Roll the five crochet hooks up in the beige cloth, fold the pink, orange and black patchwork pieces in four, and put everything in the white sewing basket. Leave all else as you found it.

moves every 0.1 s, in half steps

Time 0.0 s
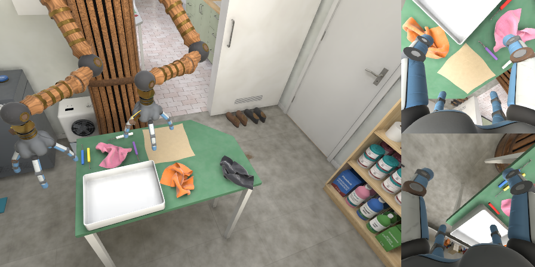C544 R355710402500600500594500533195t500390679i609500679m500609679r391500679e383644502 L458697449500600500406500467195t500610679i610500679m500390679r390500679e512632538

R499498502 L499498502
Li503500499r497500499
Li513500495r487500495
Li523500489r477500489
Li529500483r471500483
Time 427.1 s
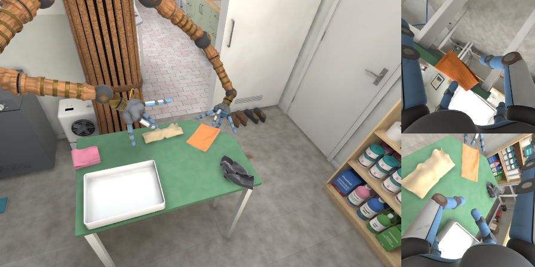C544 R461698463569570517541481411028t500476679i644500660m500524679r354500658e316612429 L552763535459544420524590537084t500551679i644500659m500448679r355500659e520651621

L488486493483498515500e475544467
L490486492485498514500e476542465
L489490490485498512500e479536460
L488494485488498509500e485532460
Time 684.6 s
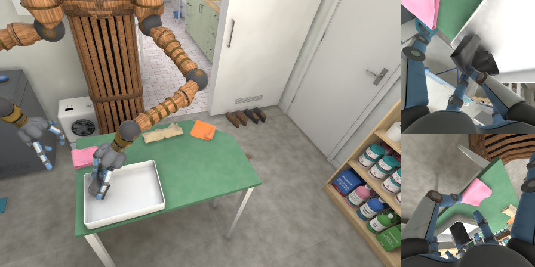C544 R344719437535593513588462530046t500467679i646500657m500533679r354500657e234640487 L408717397445581481576559527000t500509683i616500677m500490684r385500677e512646492

hold
hold
hold
hold
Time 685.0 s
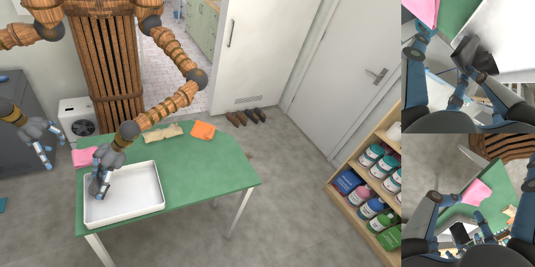C544 R344719437535593513588462530046t500467679i646500657m500533679r354500657e234640487 L408717397445581481576559527000t500509683i616500677m500490684r385500677e512646492

hold
L503500503
L507504502
L511510501499500502500
L515516502497500505500
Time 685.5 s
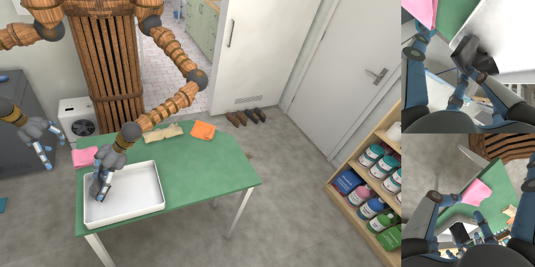C544 R344719437535593513588462530046t500467679i646500657m500533679r354500657e234640487 L409719397444580480576560526000t500509683i616500677m500490684r385500677e512647493

L518518504497498505500
L521518507499498504500
L519518509499500504500
L521516509
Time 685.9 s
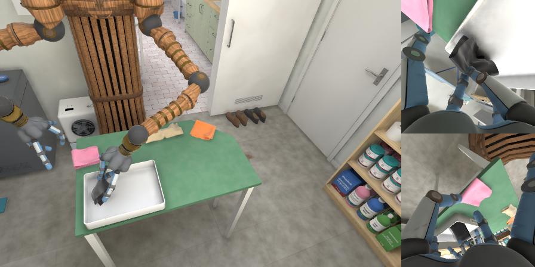C544 R344719437535593513588462530046t500467679i646500657m500533679r354500657e234640487 L412723398441578479574562526000t500509683i616500677m500490684r385500677e515653497

L522516511499500502500e508512512
L520516511
L520516511499500502500
L520516511
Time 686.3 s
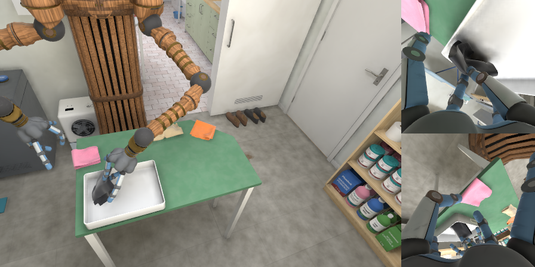C544 R344719437535593513588462530046t500467679i646500657m500533679r354500657e234640487 L417727400440577479573564526000t500509683i616500677m500490684r385500677e517655500

L519516509
R501498502 L517518510
L517518510
L517518510
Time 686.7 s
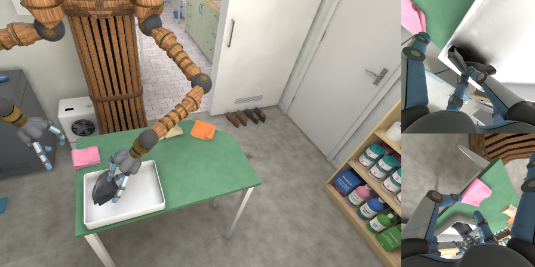C544 R344719437535593513588462530046t500467679i646500657m500533679r354500657e234640487 L421731401440577478573564525000t500509683i616500677m500490684r385500677e519659503

L517518510
L515516510
L512512507e501504502
L508506506e499502498
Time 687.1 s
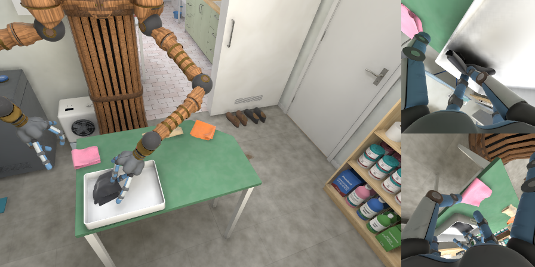C544 R344719437535593513588462530046t500467679i646500657m500533679r354500657e234640487 L423735403440577478573564525000t500509683i616500677m500490684r385500677e520661505

L505502503e497502497
Le495502497
hold
hold
L501498504
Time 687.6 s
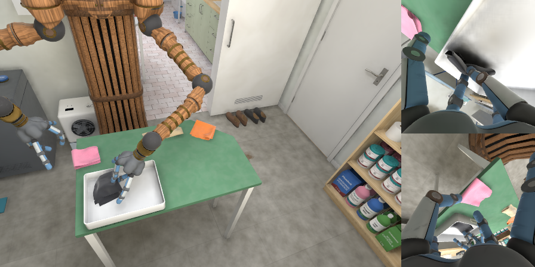C544 R344719437535593513588462530046t500467679i646500657m500533679r354500657e234640487 L424735403440577479573564526000t500509683i616500677m500490684r385500677e520661506

hold
L503494503
L505492505
L510488506501500498500
L512484507
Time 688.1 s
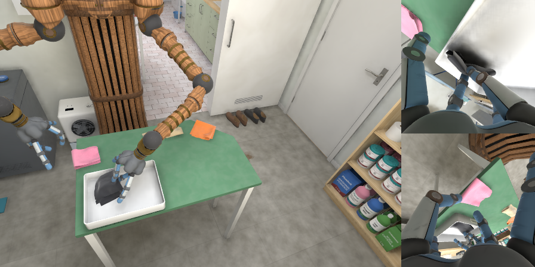C544 R344719437535593513588462530046t500467679i646500657m500533679r354500657e234640487 L425734403441578479573563526000t500509683i616500677m500490684r385500677e521660506

L515480508501500496500
L517482508501500496500
L521486509501500496500
L523488510501502498500e508484500
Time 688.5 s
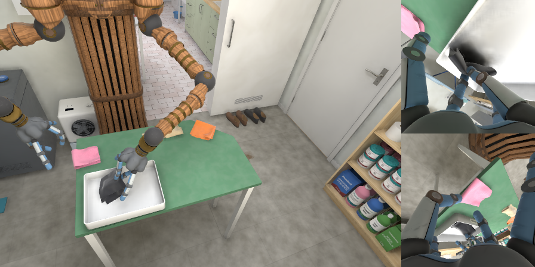C544 R344719437535593513588462530046t500467679i646500657m500533679r354500657e234640487 L428731405443579479575561527000t500509683i616500677m500490684r385500677e523656507

L522490511501502498500e508484500
L519490507501500498500e504492501
L514494507501500498500e502494499
L510494506e499496498
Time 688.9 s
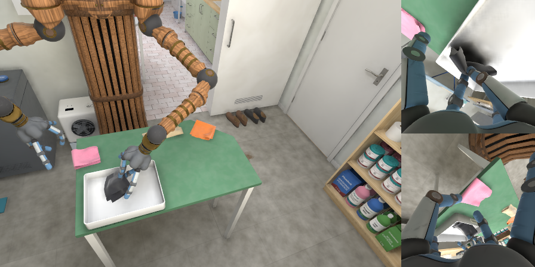C544 R344719437535593513588462530046t500467679i646500657m500533679r354500657e234640487 L432729406444581481576559527000t500509683i616500677m500490684r385500677e525653508

hold
hold
hold
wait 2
L505500503
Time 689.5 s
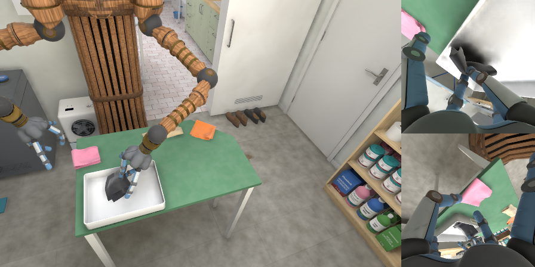C544 R344719437535593513588462530046t500467679i646500657m500533679r354500657e234640487 L433729406444581481576559527000t500509683i616500677m500490684r385500677e526653508

L507504504499500498500
L512508505
L514510507501500498500
L519512507501500498500
